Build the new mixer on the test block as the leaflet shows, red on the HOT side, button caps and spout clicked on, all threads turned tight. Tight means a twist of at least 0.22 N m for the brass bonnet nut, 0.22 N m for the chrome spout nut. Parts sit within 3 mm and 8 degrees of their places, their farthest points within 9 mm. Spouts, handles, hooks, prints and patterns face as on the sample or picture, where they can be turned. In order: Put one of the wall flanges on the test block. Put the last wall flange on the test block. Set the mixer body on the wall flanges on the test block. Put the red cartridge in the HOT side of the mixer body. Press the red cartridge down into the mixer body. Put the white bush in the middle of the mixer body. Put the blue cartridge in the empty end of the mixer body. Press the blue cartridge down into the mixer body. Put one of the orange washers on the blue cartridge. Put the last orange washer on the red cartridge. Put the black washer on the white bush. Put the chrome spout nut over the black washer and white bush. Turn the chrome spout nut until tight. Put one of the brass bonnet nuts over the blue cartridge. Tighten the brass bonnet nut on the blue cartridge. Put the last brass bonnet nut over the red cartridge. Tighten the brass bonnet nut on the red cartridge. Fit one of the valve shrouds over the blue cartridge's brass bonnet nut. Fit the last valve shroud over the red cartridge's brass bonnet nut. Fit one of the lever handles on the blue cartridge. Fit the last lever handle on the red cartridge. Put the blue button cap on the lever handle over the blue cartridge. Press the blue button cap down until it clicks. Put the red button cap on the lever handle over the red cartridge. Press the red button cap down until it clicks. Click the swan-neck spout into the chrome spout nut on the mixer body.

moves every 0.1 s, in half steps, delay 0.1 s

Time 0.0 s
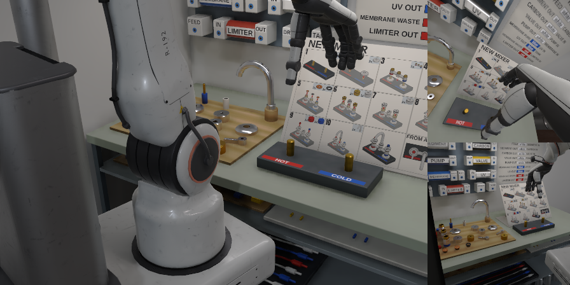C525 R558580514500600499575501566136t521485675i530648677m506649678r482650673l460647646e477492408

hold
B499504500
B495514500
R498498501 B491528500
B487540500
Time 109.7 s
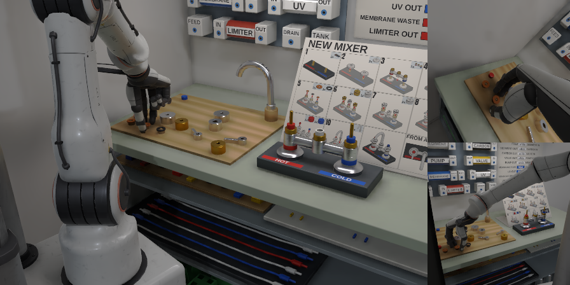C525 R449636579500600501515499599038t521537676i534596678m509596678r486557594l470556585e444523453

Rt500503500i500497500m500497500
Rt500506500i500495500m500494500
Ri500495500
Ri500494500m500494500
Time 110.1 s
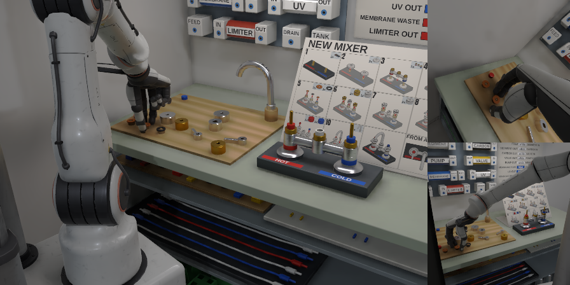C525 R449636578500600501515499599031t521539677i534591678m509591678r486557594l470556585e444523453

Rt500505500i500494500m500494500
Rt500505500i500494500m500494500
Rt500506500i500494500m500494500
Rt500506500i499499500m500499500
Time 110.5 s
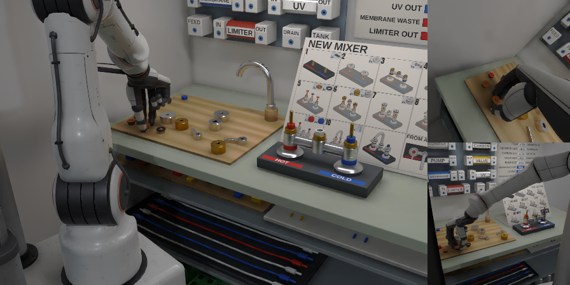C525 R449636579500600501515499599021t522543677i534585679m509585679r486557594l470556585e444523453

R501502497t500507499m500500499
Rt500507499
Rt500504499i500496499m500496499
Rt501508498i499493498m499493498r500500497l500500498
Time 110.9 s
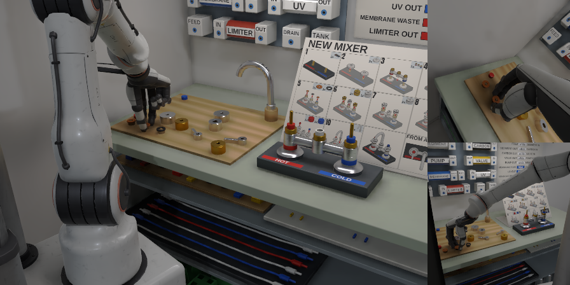C525 R449636578500600501515499599019t521546677i534586679m509586678r486557594l470556585e444523453

Rt501512496i499491497m499491497r500500496l501500496
Rt501514496r500500496l501501496
Rr500500496l501501496
Rm500495498r500500496l501501496
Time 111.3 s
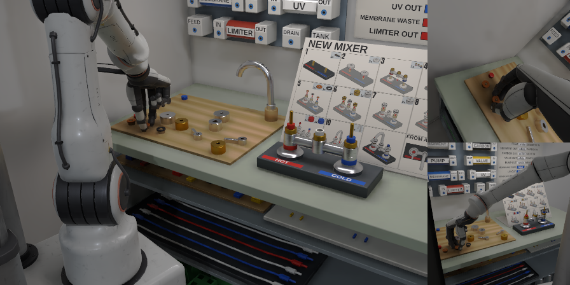C525 R449636579500600501515499599016t521546677i534584678m508582678r486557590l470557580e444523453

Rr500500496
Rr500501496l500501497
Rr500501496l500501497
R501500497
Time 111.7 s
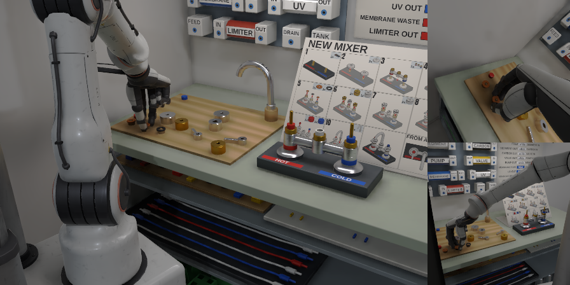C525 R449636579500600501515499599016t521546677i534584678m508583678r486557584l470558576e444523453

R501490497r500501496l500501497
R501474497
R503448496
R506426495i498492498r499502498l500501499
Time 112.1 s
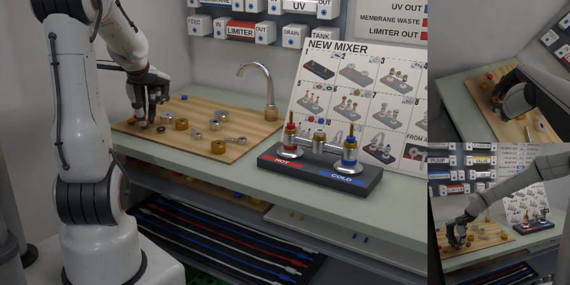C525 R449630578501600502515498599015t521546677i534584678m508583678r486558581l469559573e443523450

R515408490
R523402484
R537406475r500502499
R551414468
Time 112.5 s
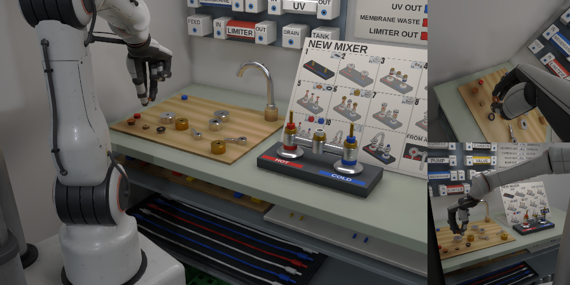C525 R454610575501600502515498599016t521546677i534584678m508583678r486560579l469560572e443523440

R564428459
R576442451
R584460445498500501500
R588472443
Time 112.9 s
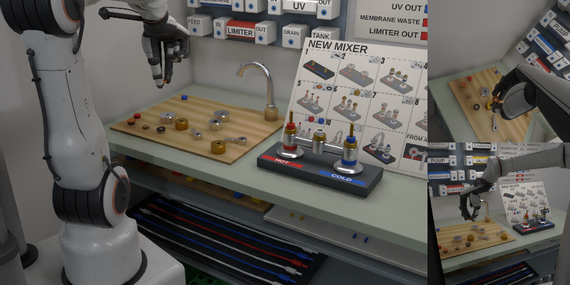C525 R469597565500600502515498599016t521546677i534584678m508583678r486561579l469560572e439524432

R591486441
R591494441
R593500440
R593500440
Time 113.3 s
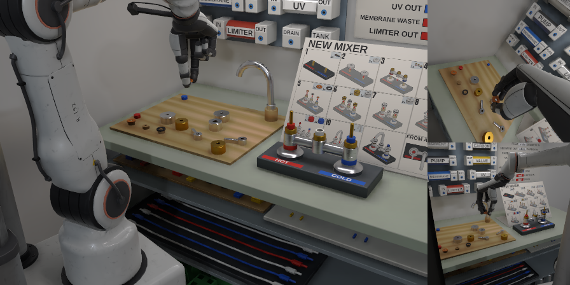C525 R488595553499600502515498599016t521546677i534584678m508583678r486561579l469560572e435524431

R593502440496500500500
R591502441
R593502440
R593500440
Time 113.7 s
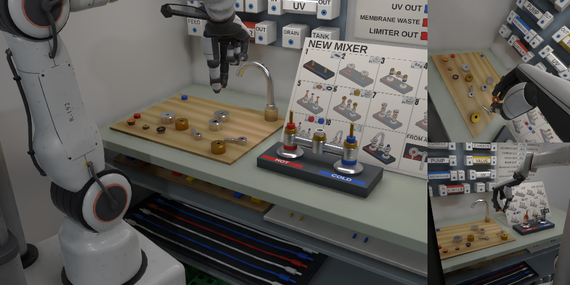C525 R508595540498600502514499599016t521546677i534584678m508583678r486561579l469560572e434524435

R591500441498500501500
R591502441
R591502441
R591502441
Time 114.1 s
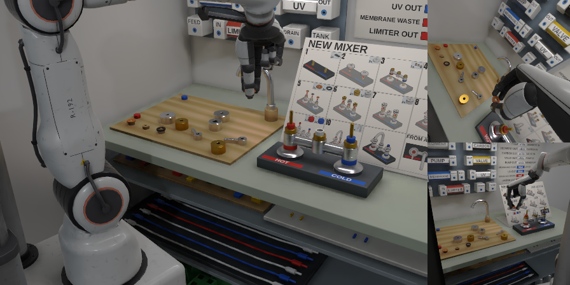C525 R528595528497600502514498599016t521546677i534584678m508583678r486561579l469560572e440523442

R589502442
R589502442
R591500441
R591500441
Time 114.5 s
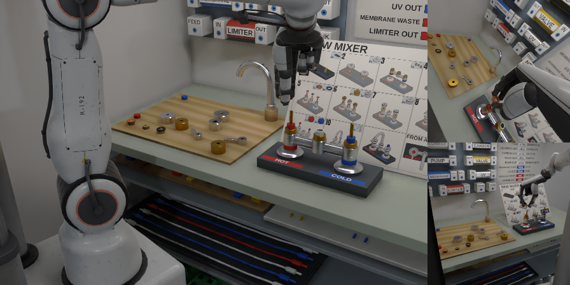C525 R547595515497600502514499599016t521546677i534584678m508583678r486561579l469560572e452523447

R589500442
R586500444
R578500450498502501500
R567500455
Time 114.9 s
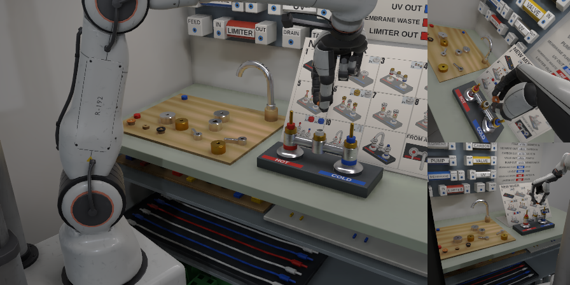C525 R566595503496600502515499599016t521546677i534584678m508583678r486561579l469560572e467526448

R555500463497500499500
R539500471i498491497m500496499
R525500483
R513498491
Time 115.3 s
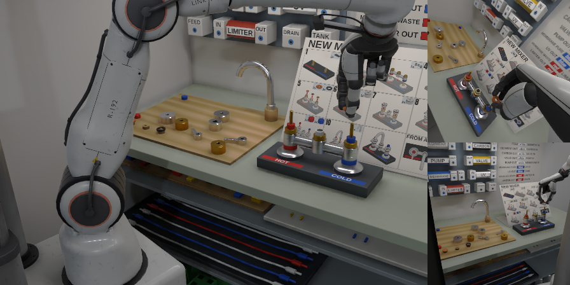C525 R576596497496600501514500599016t521547677i534584678m508583678r486561579l469560572e476529448

R506498495
hold
hold
hold
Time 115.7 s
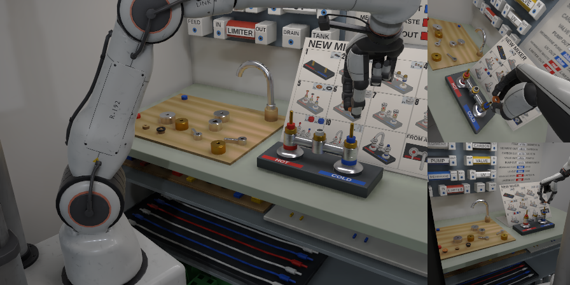C525 R577596496497600501515500599016t521547677i534584678m509583679r486561579l469560572e477530448

R497498499
hold
R496498500
hold
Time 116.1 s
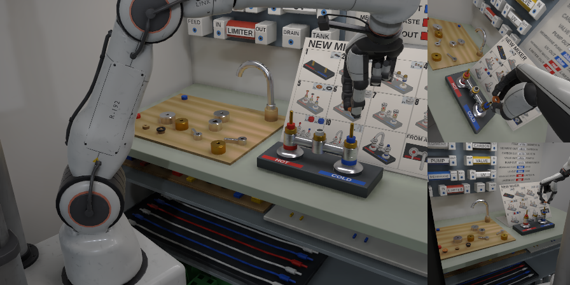C525 R577596496497600500515500599016t521547677i534584678m509583679r486561579l469560572e477530448

hold
hold
R496510497504500498500
R496522496505500497500
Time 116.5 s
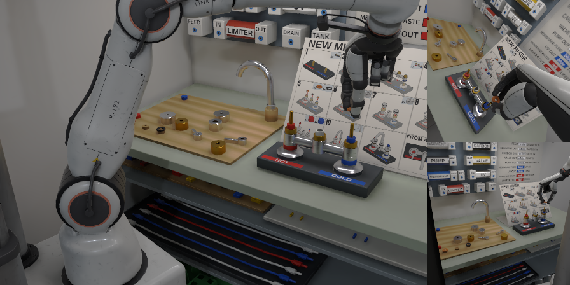C525 R576596496497600501515499599016t521547677i534584678m509583679r486561579l469560572e476529448

R496530496505500497500
R497530499504500498500
R497528499
R497524499
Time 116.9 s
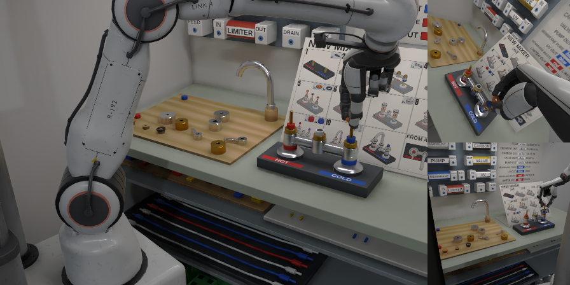C525 R576603496498600504515496599016t520547677i534584678m509583679r486561579l469560572e476529448

R497528499
R497536499t503512497m500494497
R498530501
R499516498
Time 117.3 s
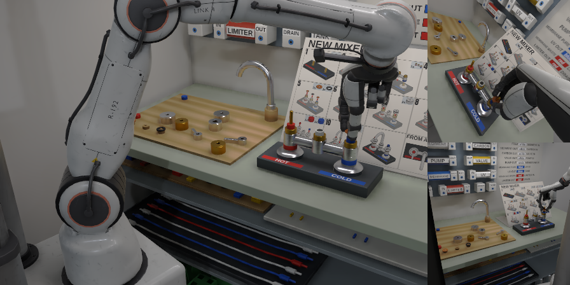C525 R576610496498600504515496599016t521546677i534583678m509583678r486561579l469560572e477529448

R497506499
R497502499
hold
hold
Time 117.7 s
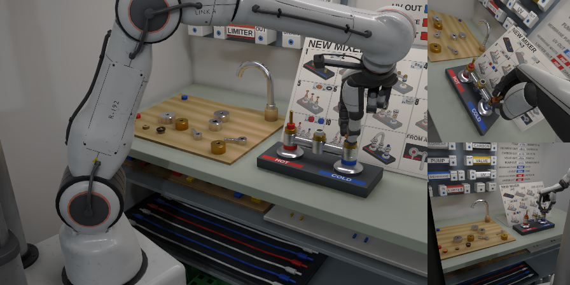C525 R576611496498600504515496599016t522546677i534583678m509583678r486561579l469560572e477529448

Rt501510498i499494498m500496499
Rt500503499i500498499m500499499
Rt500499500i500501500m500501500
Rt500499500i500502500m500501500
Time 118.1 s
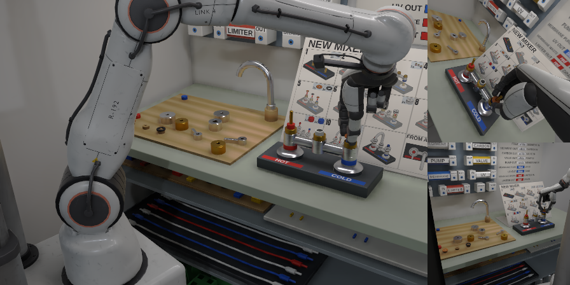C525 R576611496498600504515496599018t521545677i534584678m508584678r486561579l469560572e477529448

Rt500498500m500502500
Rt500498500i500502500m500503500
R497488499t500495500i499507500m500507500r500499502l500499502
R496474500i499508500m500508500l500500504
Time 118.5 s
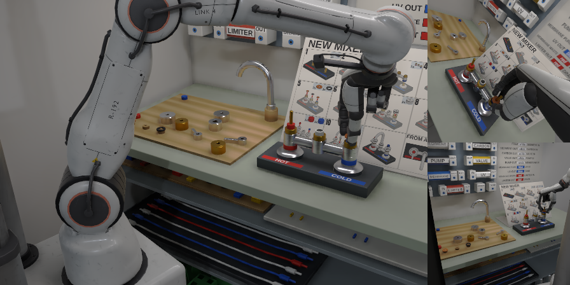C525 R576611496498600504515496599024t521542677i534587678m509588678r486561580l469560573e476529448

R484456508499498498500t500498500i500505500m500505500r500497509l500498505
R466446521500494500500t500501500r500498506l501497508
R443450538500490500500t500497500i500504500m500503500r500496506l501498505
R423466547500486500500r500498505
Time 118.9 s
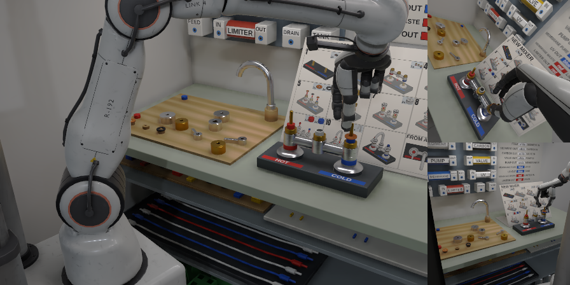C525 R569601501499600504510496599032t521540677i534593678m509593678r486557587l469557581e470527448

R411480555500484500500i500503500l501500502
R408490557500484500500r500500503
R408496557501484502500r500501502l500500502
R409500559501484502500r500501502l500499502
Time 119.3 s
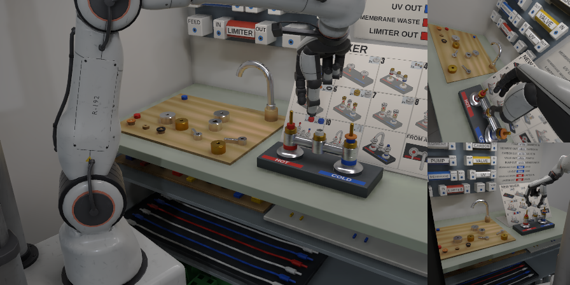C525 R550598513499600503498497600038t521537677i534596678m509596678r486556592l469557583e458524448

R411500558501484502500
R409500559501484502500
R410498556501484502500
R408498557501482502500
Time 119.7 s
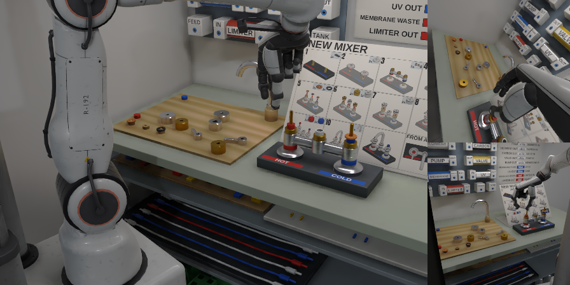C525 R530598526499600502486497599038t521537677i534596678m509596678r486557593l469556584e449523446

R411498558501484502500
R411500558501484502500
R411498558501484502500
R411498558501484502500
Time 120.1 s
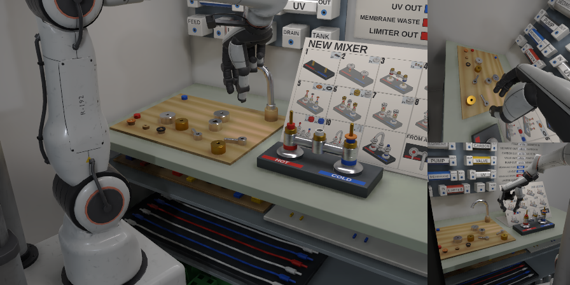C525 R510598539499600501474499597038t521537677i534596678m509596678r486557593l469556584e444523444

R411498555503484501500
R410498556503484501500
R411498558504484503500
R412500557504484503500
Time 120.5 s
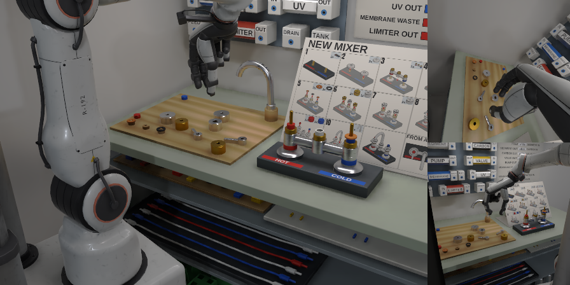C525 R491598552499600501462499593038t521537677i534596678m509596678r486557593l469556584e443523444

R412500557501484502500
R411498558501484502500
R411500558504484503500
R411502558504484503500
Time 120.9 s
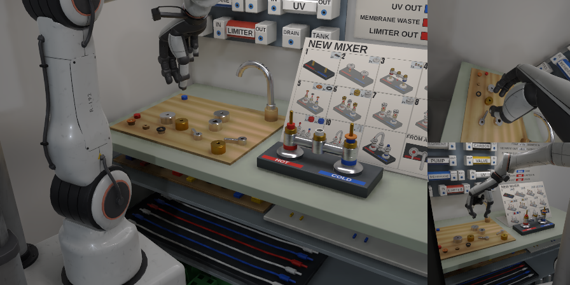C525 R471598564499600500451499587038t521537677i534596678m509596678r486557593l469556584e445523447

R412506557503484501500
R412514557503484501500
R414526556504486503500
R419540554502486504500
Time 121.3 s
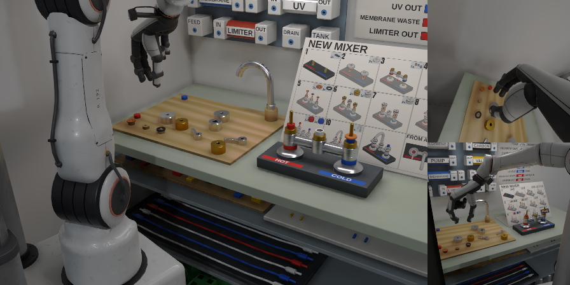C525 R452602577499600500441499581038t521537677i534596678m509596678r486557593l469556584e447524455

R429556546503488501500
R439570539503490501500
R456576529504492503500
R475574517504496503500
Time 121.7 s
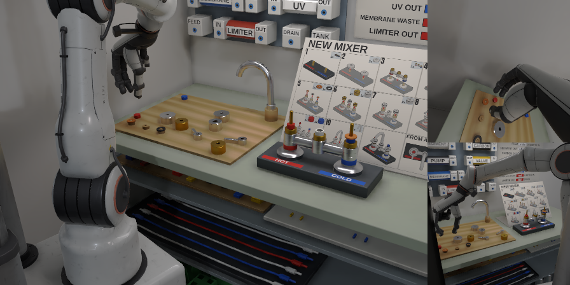C525 R439616586499600500434500575038t521537677i534596678m509596678r486557593l469556584e447526466

R488564508
R496552502503500501500
R500534500
R502518499
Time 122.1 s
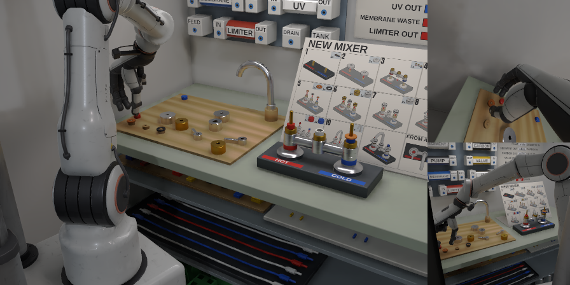C525 R437628587499600500434499575038t521537677i534596678m509596678r486557593l469556584e447527470

R502508499
R501504497
hold
hold
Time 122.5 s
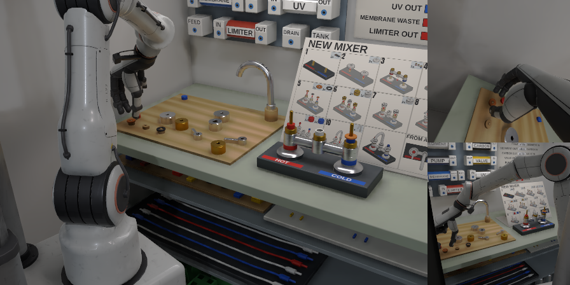C525 R437629587499600501434499575038t521537677i534596678m509596678r486557593l469556584e448527471

hold
hold
hold
R504498498
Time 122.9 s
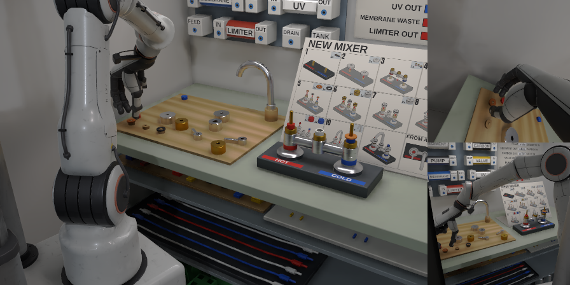C525 R437629587499600501434498575038t521537677i534596678m509596678r486557593l469556584e448527471

hold
hold
hold
R501506497
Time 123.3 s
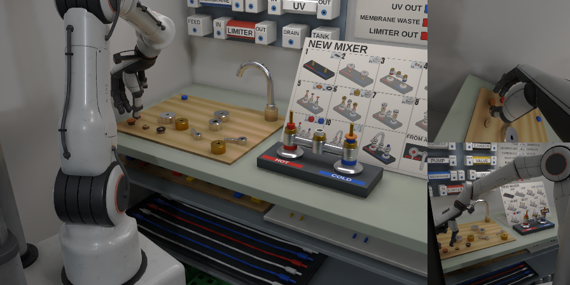C525 R437629587499600501434498575038t521537677i534596678m509596678r486557593l469556584e448527471

R501516497500498500500
R501524497
R501526497
R499520498
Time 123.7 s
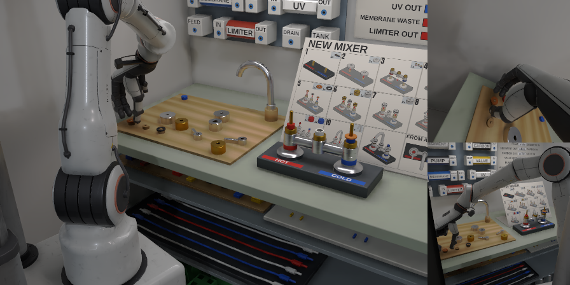C525 R437634587499600501433499574038t521537677i534596678m509596678r486557593l469556584e448528473

R499512498
R501504497
R501502497
hold
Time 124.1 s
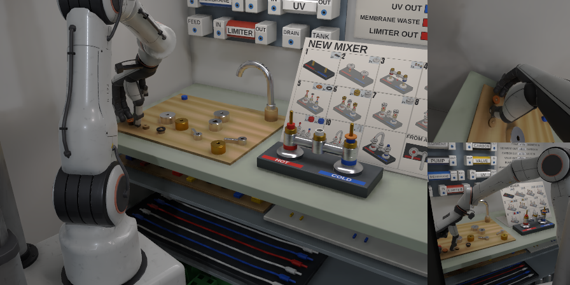C525 R437635587499600501433499574038t521537677i534596678m509596678r486557593l469556584e448528473

hold
Rt500506500i500495500m500494500
hold
Rt500506500i500494500m500494500
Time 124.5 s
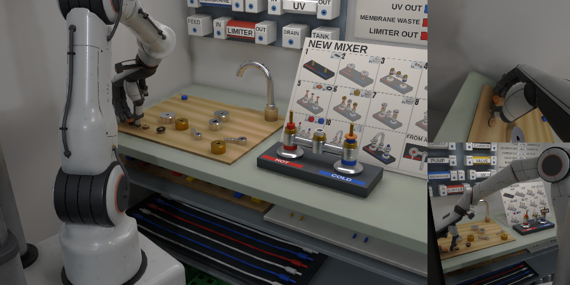C525 R437635587499600500433499574031t521539677i534592678m509591678r486557593l469556584e448528473

Rt500507500i500494500m500494500
Rt500507500i500494500m500494500
Rt500507499i500494500m500494500
Rt500508499i500494500m500499499
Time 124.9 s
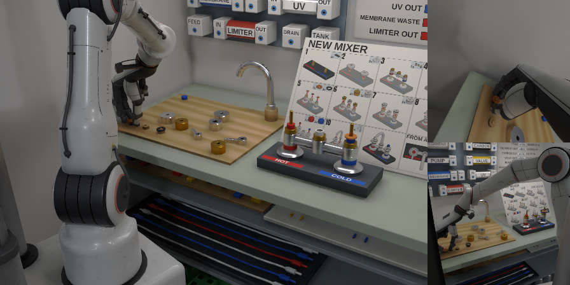C525 R437635587499600500433499574020t521544678i534586678m509586679r486557593l469556584e448528474

Rt500505499i500498500m500498499
Rt501510498i499497499m500496498r500501498l501500499
Rt501514496i498495497m500493497r500500496l501501496
Rt502515495i499494497m500492497r500500496
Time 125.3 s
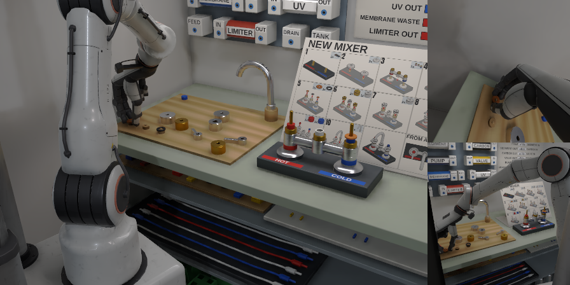C525 R437635587499600501433499574018t521546677i534585678m509585678r486557591l470556583e448528473

Ri499494498r500500496l501501496
Rr500500496l501501497
Rr500500496l501501497
Rt501513497r499501496l500501497
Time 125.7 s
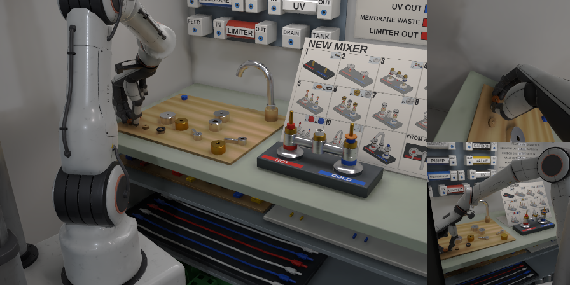C525 R437636587499600501433499574017t521547676i534585678m509585678r486557586l470557578e448528474

R501494497r499501496l500501497
R501484497
R501462497r500501496l500501497
R503436496
